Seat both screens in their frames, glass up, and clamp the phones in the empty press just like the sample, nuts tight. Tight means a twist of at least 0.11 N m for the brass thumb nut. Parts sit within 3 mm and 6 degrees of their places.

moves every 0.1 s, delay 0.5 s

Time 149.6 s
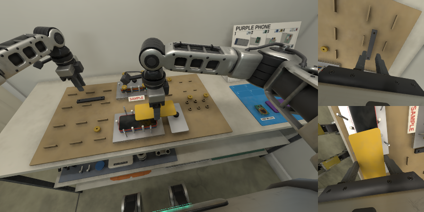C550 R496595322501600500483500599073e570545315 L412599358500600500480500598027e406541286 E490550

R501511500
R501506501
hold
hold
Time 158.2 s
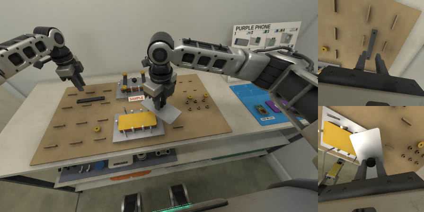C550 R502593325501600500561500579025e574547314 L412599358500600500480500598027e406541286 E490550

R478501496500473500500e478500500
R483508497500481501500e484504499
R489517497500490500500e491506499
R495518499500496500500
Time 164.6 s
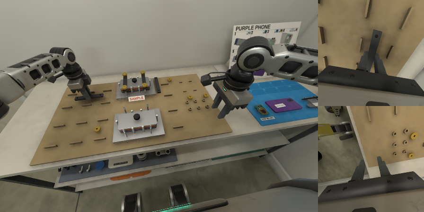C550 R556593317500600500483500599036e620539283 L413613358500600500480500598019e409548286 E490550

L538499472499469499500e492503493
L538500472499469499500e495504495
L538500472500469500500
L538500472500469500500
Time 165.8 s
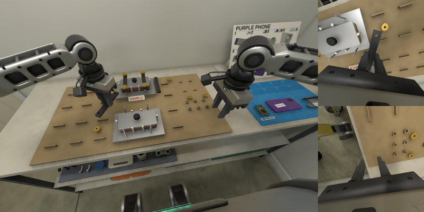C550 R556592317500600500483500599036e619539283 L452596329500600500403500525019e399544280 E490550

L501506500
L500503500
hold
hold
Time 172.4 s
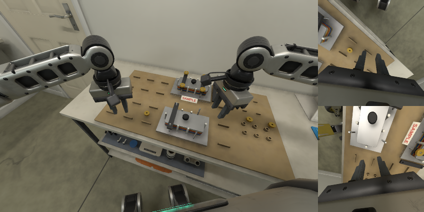C550 R556593317500600500483500599036e619539283 L467592318500600500402500483028e404546284 E490550

R512503529500532500500 L491500506500532500500
R514504534500538500500 L490501507500538500500
R515505536500541500500 L490501507500541500500
R516504537500541500500 L490500507500542500500
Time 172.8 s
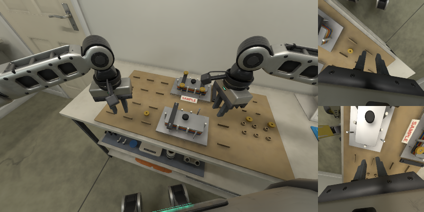C550 R557593319500600500489500599027e619539283 L467592318500600500401500489028e404546284 E490550

R516504537501541500500 L489500508500542500500
R516504537501542500500e490500513 L489500507500543500500e496493498
R516505537501542500500 L490500507500543500500
R516504537501541500500 L490500507500542500500
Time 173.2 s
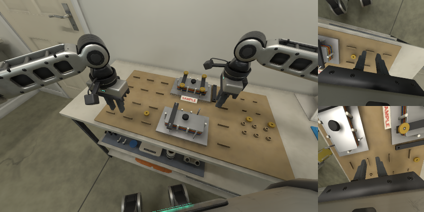C550 R562594332500600499539500592027e618540285 L463592321500600500408500539028e403545283 E490550

R515504536500541500500 L490501507500542500500
R514504534500539499500 L490501507500540501500
R513503531501535499500 L491500506500536501500
R510502523501526500500 L493500505500527500500
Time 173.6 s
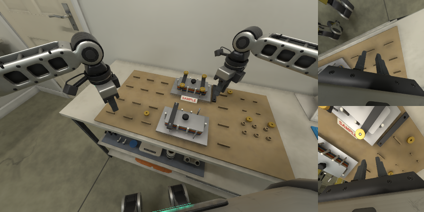C550 R570596348500600500586500550027e614541290 L459592324500600500450500587028e400543282 E490550

R506501515501516500500 L496500503500517500500
R503501509501509500500 L499500501500508500500
R502500505500505500500
R501500502 L500500500
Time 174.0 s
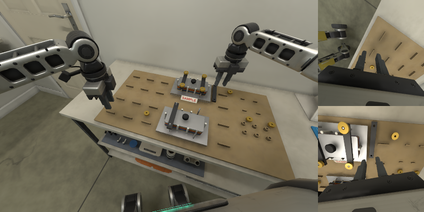C550 R575598362500600499600500498027e607543298 L455592327500600500503500600028e399542281 E490550

hold
hold
hold
hold
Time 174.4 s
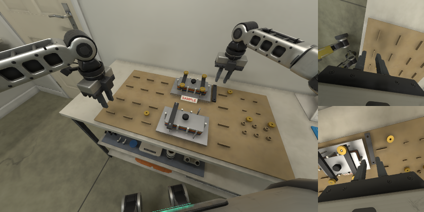C550 R579599370500600500595500469027e602543301 L453592328500600500531500595028e399542281 E490550

R500506500500500500473
R500512501
R500521502
R501529501e496509501
R501531501e496508501
R500527501
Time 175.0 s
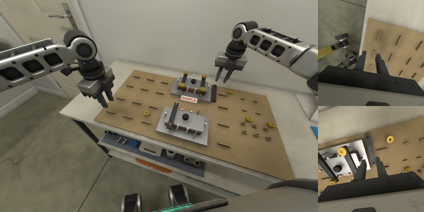C550 R579599370500600500595500468027e601543302 L453592328500600500531500595028e399542281 E490550

R499519500
R500512500
R500507500
R500505500
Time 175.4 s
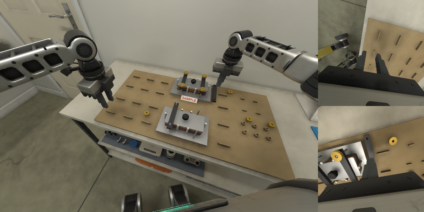C550 R579608371500600499595500468000e600547302 L453593328500600500531500595028e399542280 E490550

hold
hold
hold
R500501500
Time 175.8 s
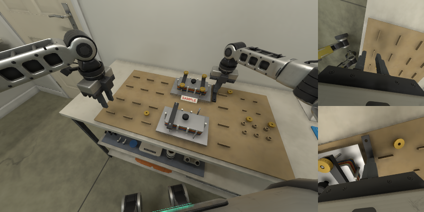C550 R579617371500600499595500468000e598550303 L453592328500600500531500595028e399542281 E490550

R500502500
R502503500
R504504499
R506504498
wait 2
R502504499500500499500
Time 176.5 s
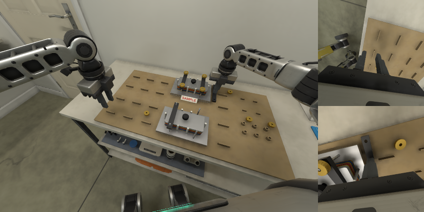C550 R579618371500600500595500468000e598550303 L453592328500600500531500595028e399542281 E490550

hold
hold
R501497500
R502492499
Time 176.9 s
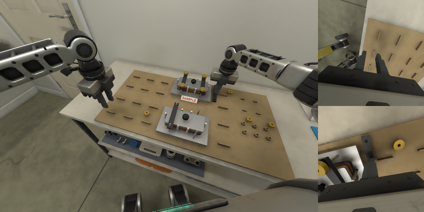C550 R580618371500600500595500468000e599550302 L453592328500600500531500595028e399542281 E490550

R501480499
R501471500500500500526
R501468502
R502470504
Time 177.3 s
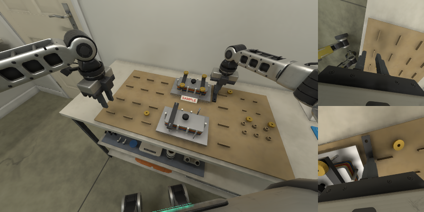C550 R580618371500600500595500468000e599550302 L453592328500600500531500595028e399542281 E490550

R503478505
R503487505
R502494504
R501496503
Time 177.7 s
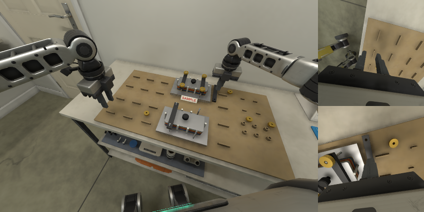C550 R581610370500600500595500468012e601547301 L453592328500600500531500595028e399542281 E490550

hold
hold
hold
hold
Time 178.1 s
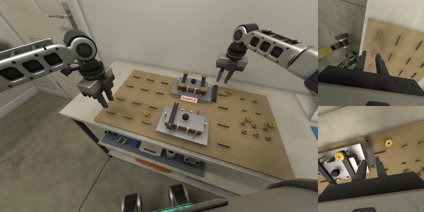C550 R582600372500600500595500468026e600544303 L453592328500600500531500595028e399542281 E490550

hold
R500505502
R500512504500501500500
R500522506500503500500
R501529507500503500500
R500532505500502500500
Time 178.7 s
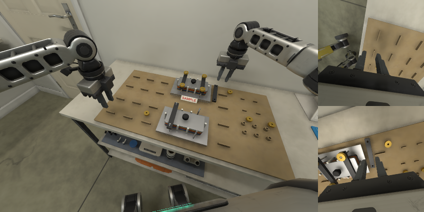C550 R582599373500600500595500468026e600543303 L453592328500600500531500595028e399542281 E490550

R500530503
R500523501
R500515500
R501508500
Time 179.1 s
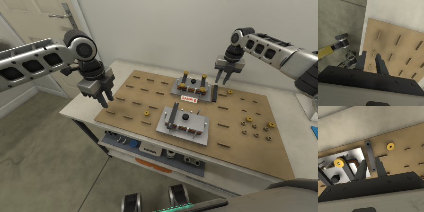C550 R582606375500600500594500465026e597545304 L453592328500600500531500595028e399542281 E490550

R500505501
hold
hold
R500500499500500500474
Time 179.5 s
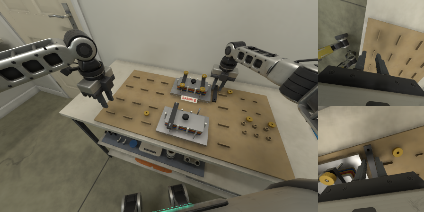C550 R582618376500600500593500464026e593551306 L453592328500600500531500595028e399542280 E490550

R500500500
hold
hold
hold
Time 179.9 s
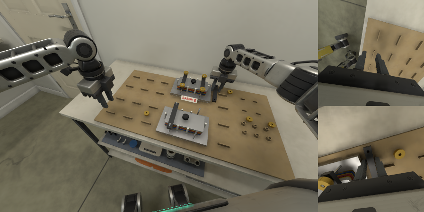C550 R582620376500600500593500464026e592552306 L453592328500600500531500595028e399542280 E490550

hold
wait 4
R500493500
R500484500e505489501
R500469500
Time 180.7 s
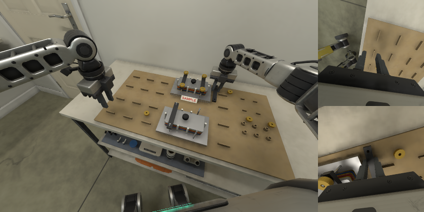C550 R582620376500600500593500464019e592552306 L453592328500600500531500595028e399542281 E490550

R499457499
R498451498
R496453494
R485468480
R475485465500499500500
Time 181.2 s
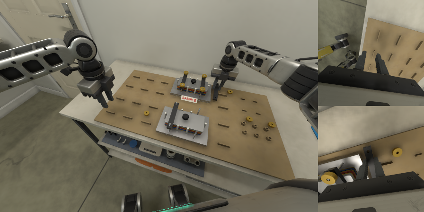C550 R582617376500600500593500464019e593550306 L453592328500600500531500595028e399542280 E490550

R469497455499498500500
R465503451e520501482
R464505450499499501500e516499485
R464505450
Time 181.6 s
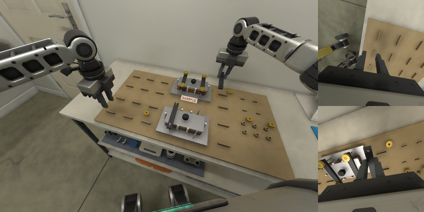C550 R580595374500600500593500464019e598542305 L453592328500600500531500595028e399542280 E490550

R464505450499499501500
R464505451499498500500
R466505453
R470504459499499501500
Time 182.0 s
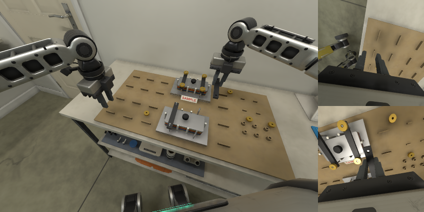C550 R566593354501600501594499466019e608542297 L453592328500600500531500595028e399542281 E490550

R479507471
R487511484
R494510493
R498506497
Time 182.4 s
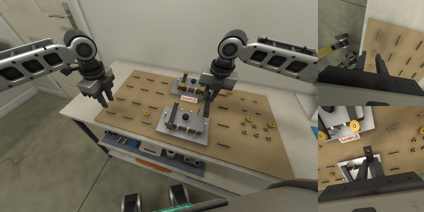C550 R551595333501600501595499468019e611543293 L453592328500600500531500595028e399542281 E490550

R500503500
hold
R500500500
hold
